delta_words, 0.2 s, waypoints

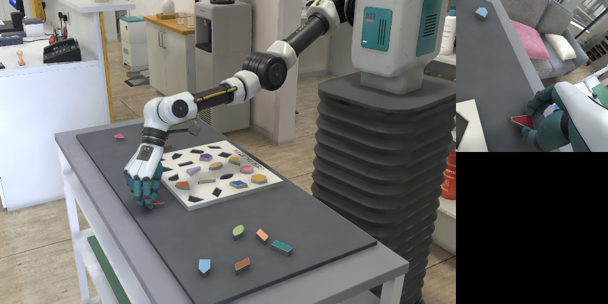R -192 597 1038, 0 100 0, -37 0 -93, 15, tips 15 32 124, 24 63 125, 6 61 124, -10 40 61, -21 39 55. Base. Camera 1426, 0 41 91, 100 0 0

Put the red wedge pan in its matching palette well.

R up 2 away 1 close 15t501508498i499495499m500497499r500500498l500500499 B500500500
